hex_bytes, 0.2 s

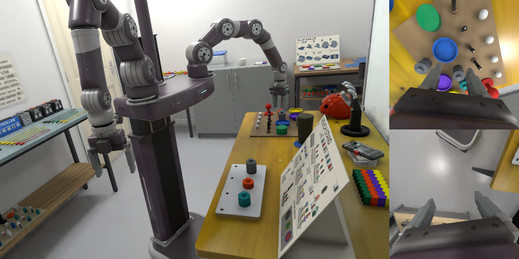R -293 382 707, 0 100 -1, 100 0 1, 94. L 425 507 1462, 0 100 0, -58 1 81, 58. Base. Camera 1364, -5 37 93, 99 13 0

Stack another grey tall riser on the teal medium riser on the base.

8058027FD8008008000006628E582E81680577460B800800800
